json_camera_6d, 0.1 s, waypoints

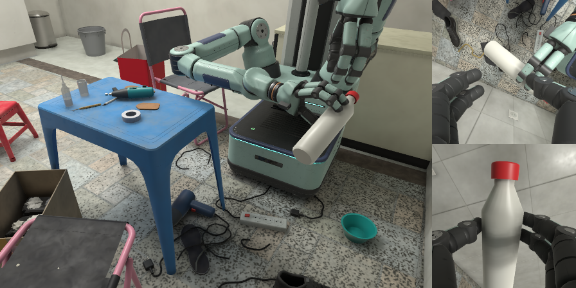R 322 -82 810, 71 40 -59, -22 -67 -71, 53, tips 0 -42 176, 15 33 178, -15 33 178. L 278 -170 688, -9 88 47, 7 -46 88, 70, tips 0 47 176, 15 -45 178, -15 -45 178. Camera 1011, 2 -84 -54
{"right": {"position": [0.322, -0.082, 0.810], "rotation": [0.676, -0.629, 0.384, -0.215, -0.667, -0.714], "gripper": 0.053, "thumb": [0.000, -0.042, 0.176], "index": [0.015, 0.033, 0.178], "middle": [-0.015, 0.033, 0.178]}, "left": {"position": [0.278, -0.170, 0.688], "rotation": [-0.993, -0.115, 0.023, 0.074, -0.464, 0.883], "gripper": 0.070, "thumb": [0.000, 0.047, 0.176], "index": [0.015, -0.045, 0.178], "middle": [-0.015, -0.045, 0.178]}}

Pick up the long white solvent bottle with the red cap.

{"right": {"position": [0.321, -0.083, 0.810], "rotation": [0.638, -0.717, 0.282, -0.309, -0.573, -0.759], "gripper": 0.038, "thumb": [0.000, -0.007, 0.165], "index": [0.015, 0.006, 0.169], "middle": [-0.015, 0.007, 0.169]}, "left": {"position": [0.284, -0.201, 0.675], "rotation": [-0.901, -0.286, 0.327, 0.417, -0.356, 0.837], "gripper": 0.070, "thumb": [0.000, 0.047, 0.176], "index": [0.015, -0.046, 0.178], "middle": [-0.015, -0.046, 0.178]}}
